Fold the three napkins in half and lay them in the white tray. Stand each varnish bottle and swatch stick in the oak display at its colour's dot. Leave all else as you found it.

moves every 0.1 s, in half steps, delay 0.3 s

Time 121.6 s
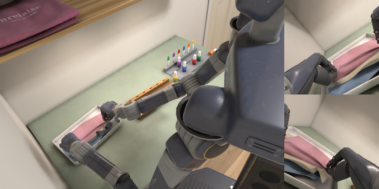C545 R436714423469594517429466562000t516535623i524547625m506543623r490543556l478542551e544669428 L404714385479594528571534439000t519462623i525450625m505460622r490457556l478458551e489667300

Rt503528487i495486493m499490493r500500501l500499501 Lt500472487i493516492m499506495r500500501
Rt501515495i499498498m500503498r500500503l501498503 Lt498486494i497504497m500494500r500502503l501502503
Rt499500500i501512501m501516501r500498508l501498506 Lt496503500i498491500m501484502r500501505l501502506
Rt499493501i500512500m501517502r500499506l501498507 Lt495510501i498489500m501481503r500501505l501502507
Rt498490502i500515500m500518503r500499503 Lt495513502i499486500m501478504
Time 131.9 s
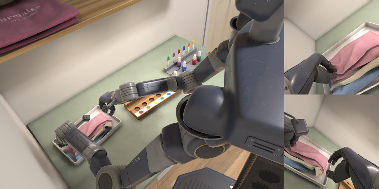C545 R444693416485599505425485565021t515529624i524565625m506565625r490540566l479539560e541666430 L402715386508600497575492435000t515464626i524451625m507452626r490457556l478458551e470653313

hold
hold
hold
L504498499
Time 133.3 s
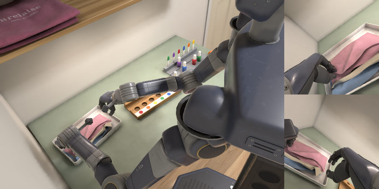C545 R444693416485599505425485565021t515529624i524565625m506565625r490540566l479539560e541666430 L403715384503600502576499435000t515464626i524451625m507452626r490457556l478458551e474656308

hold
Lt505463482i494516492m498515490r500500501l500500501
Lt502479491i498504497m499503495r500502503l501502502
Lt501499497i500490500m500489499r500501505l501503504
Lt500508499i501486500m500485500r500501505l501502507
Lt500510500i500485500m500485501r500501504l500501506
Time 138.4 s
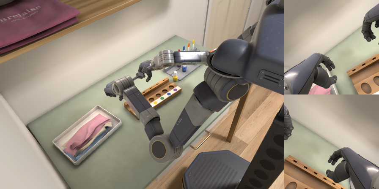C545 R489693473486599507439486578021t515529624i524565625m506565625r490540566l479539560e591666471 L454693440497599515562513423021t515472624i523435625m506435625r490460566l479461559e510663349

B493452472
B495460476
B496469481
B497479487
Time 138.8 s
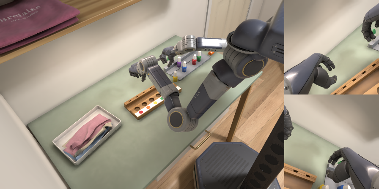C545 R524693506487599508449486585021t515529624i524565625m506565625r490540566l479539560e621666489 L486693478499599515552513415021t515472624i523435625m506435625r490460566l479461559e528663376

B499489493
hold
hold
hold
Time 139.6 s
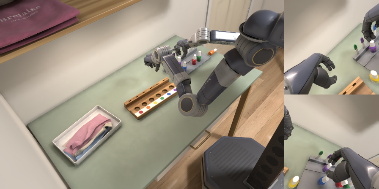C545 R543693520488599509454486588021t515529624i524565625m506565625r490540566l479539560e639666497 L503693495500599515546514412021t515472624i523435625m506435625r490460566l479461559e538663391

R534494513497492503500 L504496480500504500500
R545492518495488505500 L505496475498506502500
R556490524492486507500 L507494469498506502500
R566490528492486509500 L509492465500506502500
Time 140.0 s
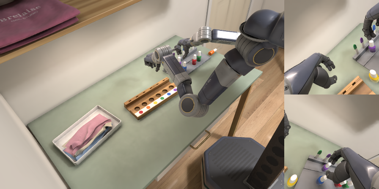C545 R545693522487599508453487587030t515525624i524569625m506569625r490540566l479539560e641667497 L503693494500599515546514412021t515472624i523435625m506435625r490460566l479461559e539664390

R567490531492486509500 L508492463500506502500
R567490531491484506500 L508494463498506500500
R565492532490486508500 L506494462498508500500
R564494534490488510500 L506494462498508502500
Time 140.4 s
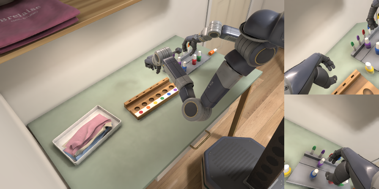C545 R557691527482598502445488583034t515522624i524571625m506571625r490540566l479539560e654673495 L504692487499599515542514410021t515472624i523435625m506435625r490460566l479461559e542665386

R564498536490488510500 L508494463498506502500e507498475
R563502540487490512500 L508494463498506502500
R562506544485492513500 L506492462498508502500
R560510545485494513500e523498497 L508494463498508500500
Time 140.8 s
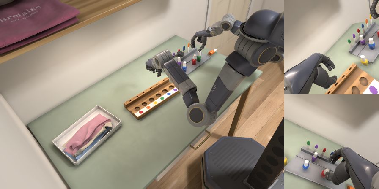C545 R571689534476597492438490578034t515522624i524571625m506571625r490540566l479539560e665677489 L505691479499599513537513408021t515472624i523435625m506435625r490460566l479461559e545666380

R556514547485496515500e522496505 L508494463498506500500
R555516549483498515500 L508492463498506500500
R555518549483498515500 L506494462498508502500
R553518548482498517500 L506494462500508502500
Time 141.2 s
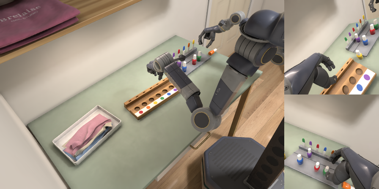C545 R583691543467592480433492574034t515522624i524571625m506571625r490540566l479539560e671678486 L507689471499599512532512406021t515472624i523435625m506435625r490460566l479461559e548665374

R551520550482498517500 L506494462498506500500
R551520550482498517500 L508494463498506500500
R553520550483500515500 L508494463498508502500
R553520548483500515500 L506494462498508502500
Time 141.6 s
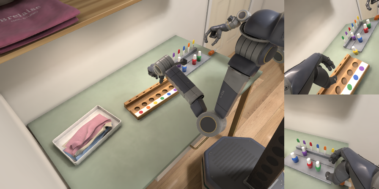C545 R595694553457584468433494574034t515522624i524571625m506571625r490540566l479539560e674677488 L508688462499599511527511404021t515472624i523435625m506435625r490460566l479461559e552666370

R553520548480500516500 L506492460498506500500
R551520548482498517500 L506492460500506500500
R551520550483498515500 L506494462498508502500e511492478
R551520548483500515500 L506494464498508502500e508490479
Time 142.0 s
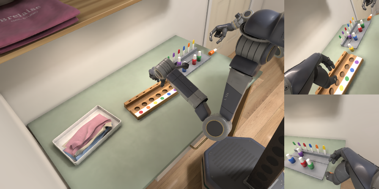C545 R604698563449575458433496574034t515522624i524571625m506571625r490540566l479539560e676674496 L509687455499599510522510403021t515472624i523435625m506435625r490460566l479461559e556665366

R544518542485500513500 L505496466498506500500e510494484
R538516535488500510500 L506496471498504500500e509496488
R528512524490500508500 L505496478500504500500e506496491
R519508516493500505500 L501496484
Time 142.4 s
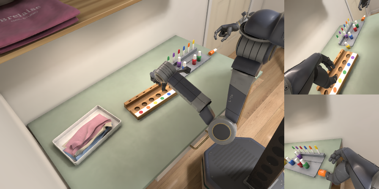C545 R616703575440559446432498574034t515522624i524571625m506571625r490540566l479539560e677666509 L510686446498600509516509402021t515472624i523435625m506435625r490460566l479461559e560664361

R509504506
R504500499500500500500 L501500496
hold
hold
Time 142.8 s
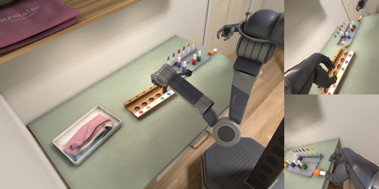C545 R622705581436550441432500573034t515522624i524571625m506571625r490540566l479539560e676654522 L511685442499600509513509401021t515472624i523435625m506435625r490460566l479461559e562664359

hold
hold
R498500498 L500500498
R499500496 L498500498
hold
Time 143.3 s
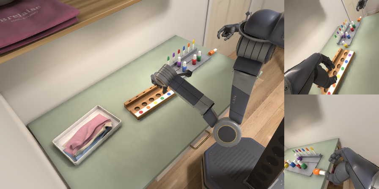C545 R623705581436550441432500573034t515522624i524571625m506571625r490540566l479539560e676653522 L511685441499600509514509401021t515472624i523435625m506435625r490460566l479461559e562664359

hold
R500498498
hold
R499500496
R495504493
R492510490
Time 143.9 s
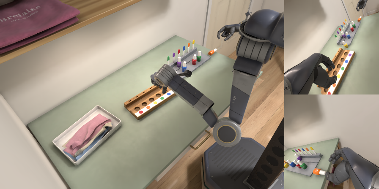C545 R622706581436550441432500573034t515522624i524571625m506571625r490540566l479539560e675653522 L511685441499600509514509401021t515472624i523435625m506435625r490460566l479461559e562664359

R489514485500502500500
R485518483
R484522480
R480524479500502500500
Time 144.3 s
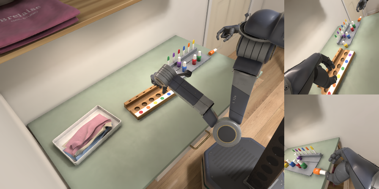C545 R621707580436550441432500574034t515522624i524571625m506571625r490540566l479539560e675654521 L511685441499600509514509401021t515472624i523435625m506435625r490460566l479461559e562664359

R478526477
R478524477
R480524477
R482522480
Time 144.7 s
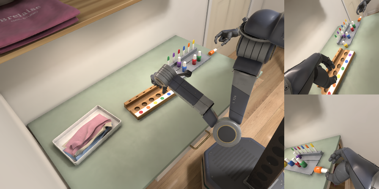C545 R617713576436550442433500575034t515522624i524571625m506571625r490540566l479539560e674659517 L511685441499600509514509401021t515472624i523435625m506435625r490460566l479461559e562664359

R481518482
R485514485
R490510490
R495504493
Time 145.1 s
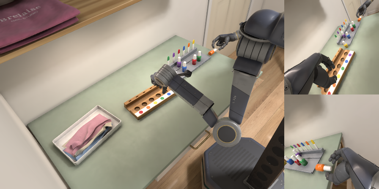C545 R612718571436550442433500575034t515522624i524571625m506571625r490540566l479539560e672662514 L511685441499600509514509401021t515472624i523435625m506435625r490460566l479461559e562664359

hold
hold
hold
Rt500504500i500496500m500496500
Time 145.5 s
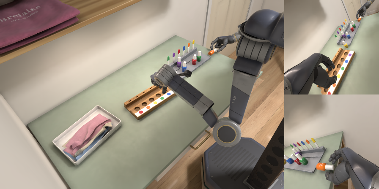C545 R610720569435550442433500575034t515522624i524571625m506571625r490540566l479539560e671664512 L511685441499600509514509401021t515472624i523435625m506435625r490460566l479461559e562664359

hold
Rm500495500
Rt500503500i500496500m500495500
Rm500496500
Rt500503500i500496500m500495500
Rt500503500i500496500m500495500
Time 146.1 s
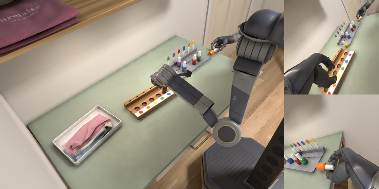C545 R610720569435550442433500575026t515526624i524568625m506567625r490540566l479539560e671664512 L511685441499600509514509401021t515472624i523435625m506435625r490460566l479461559e562664359

Ri500496500m500495500
Rt500503500i500496500m500495500
R500500498t500503500i500496500m500495500
Rt500499500i500496500m500500499
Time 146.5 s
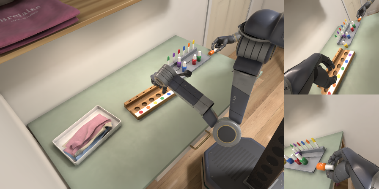C545 R610720569435550442433500575018t515529624i524563625m506561625r490540566l479539560e671664512 L511685441499600509514509401021t515472624i523435625m506435625r490460566l479461559e562664359

Ri500496500m500501499
Ri500496500
Ri500496500
hold
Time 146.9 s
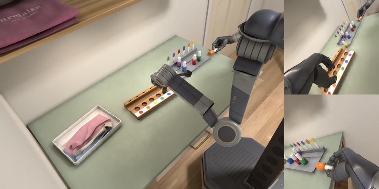C545 R610720569435550442433500575013t515530624i524558625m507557626r490540566l479539560e671664512 L511685441499600509514509401021t515472624i523435625m506435625r490460566l479461559e562664359

Rt500506499i499499499m500498499
Rt501509498i499498499m500497499r500500497l500500497
Rl501500497
Rt501508498i499496498m499496498r500500497
